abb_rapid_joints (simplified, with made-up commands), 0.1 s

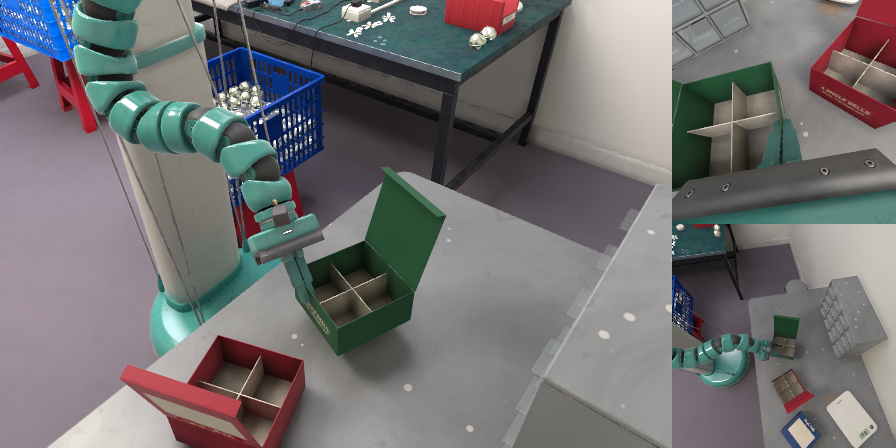R joints -3 -4 11 29 -4 -22 -142, 570 -284 87, 64 -27 -72, -39 -92 0, 1. Torso joints 838. Camera 951 -723 728, -45 62 -65, 81 59 0
MoveAbsJ [-2.7,-3.9,10.8,29.0,-4.3,-22.1,-142.2], v10, fine, tool0;
g_MoveTo 0.9;
Set_torso [838.1];

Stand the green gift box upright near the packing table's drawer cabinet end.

MoveAbsJ [-3.7,-3.7,10.4,28.9,-5.2,-22.2,-141.8], v40, fine, tool0;
g_MoveTo 1.8;
